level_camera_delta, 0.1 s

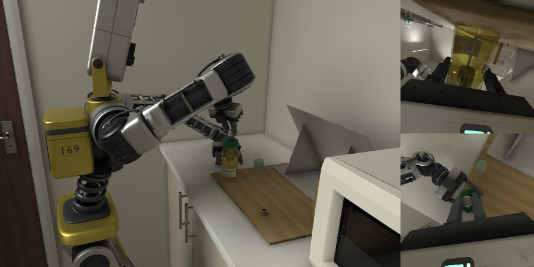R 115 321 1078, 28 87 41, 83 0 -56, 21. L 116 438 1068, 11 14 -98, 99 0 11, 68. Base. Camera 1428, 0 30 96, 100 -1 0

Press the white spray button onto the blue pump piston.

R500493500500500500479 L500500500500500500490 B500500500
